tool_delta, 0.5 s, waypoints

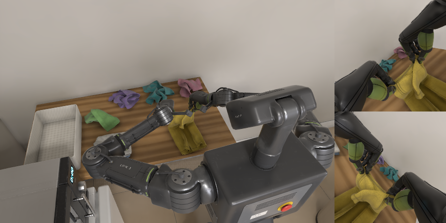R 93 837 852, -24 96 17, -63 -29 73, 0, tips 14 39 124, 18 53 126, 4 52 126, -13 47 122, -28 49 109. L -9 835 816, 8 95 29, 0 29 -96, 0, tips 14 -38 124, 19 -52 126, 4 -51 124, -12 -47 122, -28 -49 109. Base. Camera 1863, -2 71 71, 100 3 0

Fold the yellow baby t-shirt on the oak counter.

R507481499497499499500t503521492i501485494m501494497l500501500 L507519500503499500500t503479492i500514495m500504498r500500500l500500500 B500500500
